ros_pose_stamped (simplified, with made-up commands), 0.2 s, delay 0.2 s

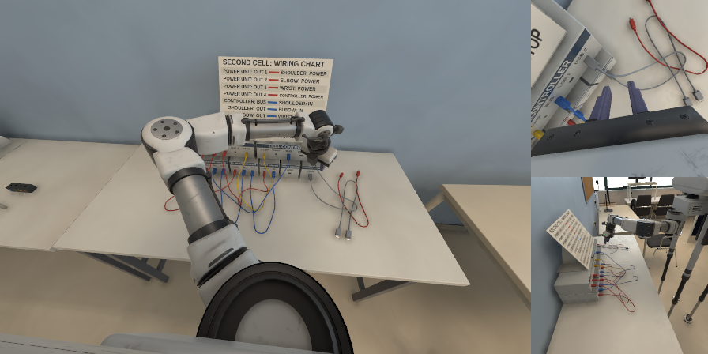R 746 -150 155, 29 -23 -93, -61 -79 0, 30. Base. Head 5 49. Camera 248 7 633, 66 6 -75, 9 -100 0
pose: {position: {x: 0.7456, y: -0.1496, z: 0.1554}, orientation: {x: 0.929, y: -0.319, z: 0.177, w: 0.061}}
gripper: {position: 0.0298}
base: {forward: 0.0000, left: 0.0000, turn_left: 0.000}
head: {pan: 0.090, tilt: 0.849}

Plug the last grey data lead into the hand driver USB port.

pose: {position: {x: 0.6934, y: -0.1522, z: 0.1533}, orientation: {x: 0.770, y: -0.611, z: 0.144, w: 0.119}}
head: {pan: 0.088, tilt: 0.849}
